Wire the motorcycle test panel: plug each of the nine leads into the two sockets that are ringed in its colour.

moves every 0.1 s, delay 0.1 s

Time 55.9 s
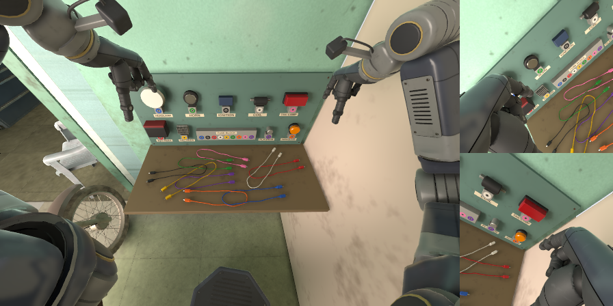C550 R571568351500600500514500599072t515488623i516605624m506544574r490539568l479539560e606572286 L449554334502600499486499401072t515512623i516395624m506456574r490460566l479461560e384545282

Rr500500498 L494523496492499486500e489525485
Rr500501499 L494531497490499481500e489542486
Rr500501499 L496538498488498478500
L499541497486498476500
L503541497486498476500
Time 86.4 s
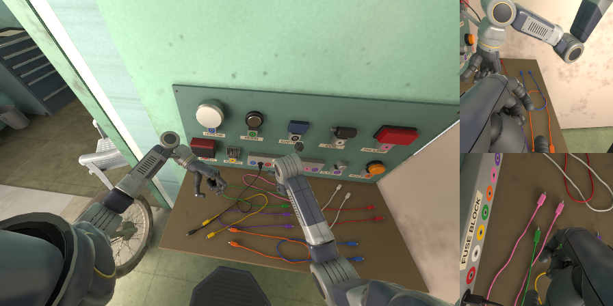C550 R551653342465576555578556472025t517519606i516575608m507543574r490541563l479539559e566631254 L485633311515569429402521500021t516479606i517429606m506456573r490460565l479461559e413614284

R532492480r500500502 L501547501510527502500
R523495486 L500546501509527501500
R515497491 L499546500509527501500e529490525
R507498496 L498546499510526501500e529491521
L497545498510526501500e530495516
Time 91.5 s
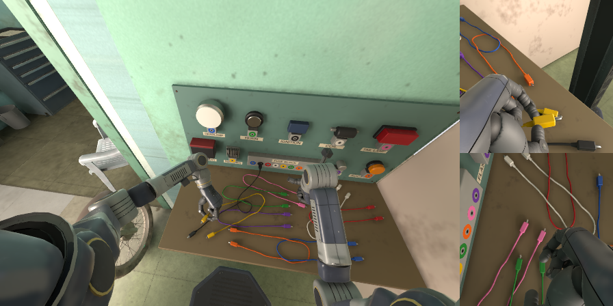C550 R566649333465576554578556471025t517519606i516575608m506543574r490541566l479539559e565633245 L476671308474583451410497543002t517466607i518443611m506454562r490457555l477458550e419613291

L501479501499472504500e482506474
L502479502499472504500e486507472
L503479503500472504500e489507472
L504480504500472504500e492507473
L505480505500472503500e495507474
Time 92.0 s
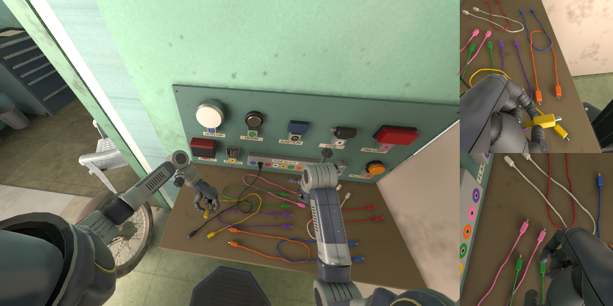C550 R566649333465576554578556471025t517519606i516575608m506543574r490541566l479539559e565633245 L478660309497582443401490492002t517466607i518443611m507455562r490457556l477458550e410617276

L506481506500472503500
L506482507499472504500
L507484509499472504500t502483490m500500501
L508486511500472504500
L509488512500473504500t503481489i505521485
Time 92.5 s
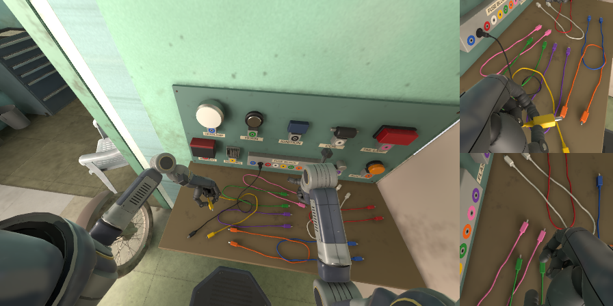C550 R566649333465576554578556471025t517519606i516575608m507543574r490541566l479539559e565633245 L482650314521582447420484443002t517466607i518443611m507455562r490457556l477458550e410621263

L510490513499473503500t503482490i505520486
L510492514498472502500e510508492
L510495515498472501500t502483491i504519487e513508493
L510498516497472500500e517510494
L510501516497472499500e520511494
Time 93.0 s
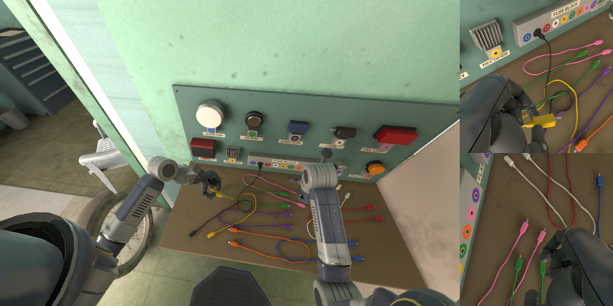C550 R566649333465576554578556471025t517519606i516575608m506543574r490541566l479539559e565633245 L488646323541583462460479411002t517466607i518444611m507455563r490457556l477458550e415625258

L509503516497472499500e522511494
L509505516496472499500e524510494
L508506516496472499500e525508496
L508508515496472499500t502482490i504520486e523507497
L507510515497471499500e519505501
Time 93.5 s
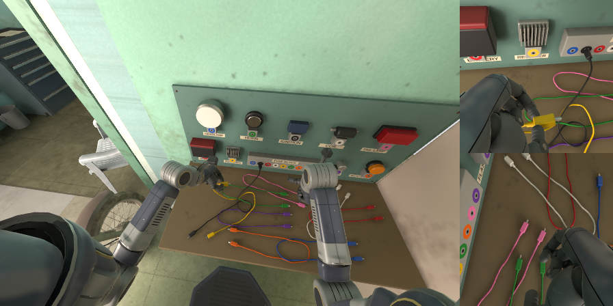C550 R566649333465576554578556471025t517519606i516575608m507543574r490541566l479539559e565633245 L493647333558580482509472404002t517466607i519444611m506455563r490457556l477458550e428631255

L507511514497471499500t502481489i504520485
L506511514497472499500t502482490i504519486
L506512514496472499500t502483491i504519487
L505512514496472499500
L505512514497472499500
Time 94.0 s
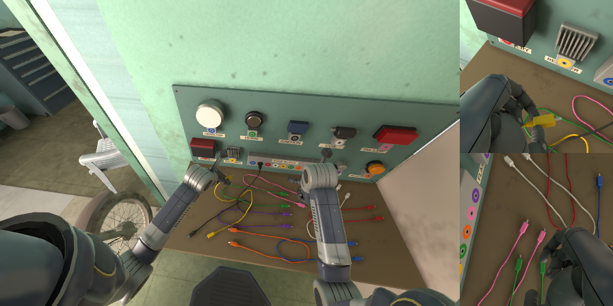C550 R566649333465576554578556471025t517519606i516575608m506543574r490541566l479539559e565633245 L497654342561578509555466424002t517466607i518444611m506455563r490457556l477458550e434632259

L505513514497471498500
L505514513497471498500e507492533
L504514512496472499500t502482490e510490534
L504514513496473499500t503480488i505521484e515490532
L504513514497476498500t502483490i504518487e517490528
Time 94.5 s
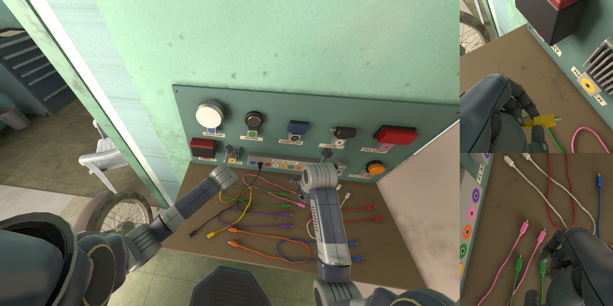C550 R566649333465576554578556471025t517519606i516575608m507543574r490541566l479539559e564633245 L499661351551579534585460464002t517466607i518444611m506455563r490457556l477458550e438629275

L503510514498481499500
L502506513499487499500
L502503510499493499500
L501501507499497500500
L500499503500499500500
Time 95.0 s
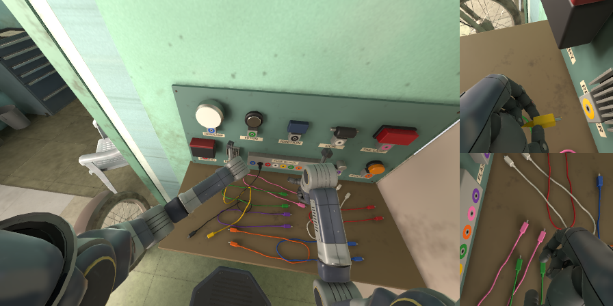C550 R566649333465576554578556471025t517519606i516575608m507543574r490541566l479539559e564633245 L501666359540579546590458494002t517466607i518444611m507455563r490457556l477458550e445624286

L499499500
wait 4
L499500499
hold
hold
L500500505499498500500
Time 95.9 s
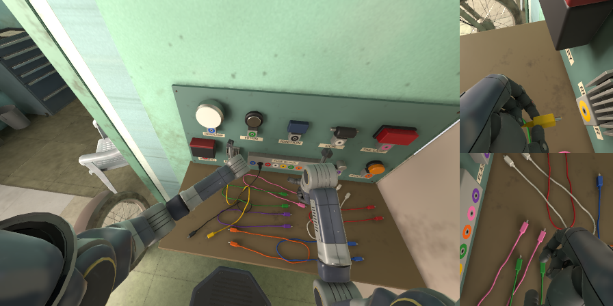C550 R566649333465576554578556471025t517519606i516575608m507543574r490541566l479539559e564633245 L501666360540579546590458494002t517466607i518444611m507455563r490457556l477458550e446624287

L501499511498497500500
L503498515497497500500
L503499516497496501500
L503499514
L502499509
